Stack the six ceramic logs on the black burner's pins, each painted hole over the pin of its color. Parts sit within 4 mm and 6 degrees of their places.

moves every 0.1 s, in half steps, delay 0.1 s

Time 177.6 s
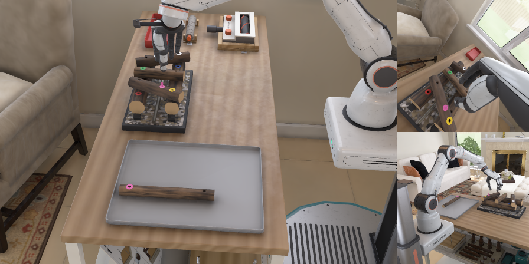C536 R473713639498600502480498598045t521533677i530599678m505599678r482600672l461603655e584621597

R511500379497508497500
R512500377499508497500
R511500379498508499500
R511500379498508499500
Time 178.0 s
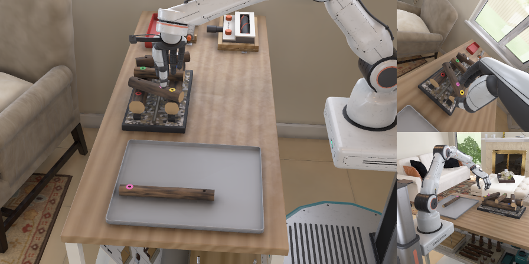C536 R475713612499600502486498599045t521533677i530599678m505599678r482600672l461603655e584620587

R511500379496508498500
R512502382497508497500
R511502379499508497500
R511500379498508499500
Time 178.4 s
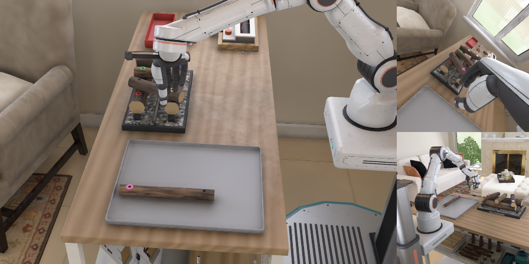C536 R477713586499600501493499600045t521533677i530599678m505599678r482600672l461603655e583623577

R512500377498508499500
R511502379498508499500
R510508381498508499500
R511520385496508498500
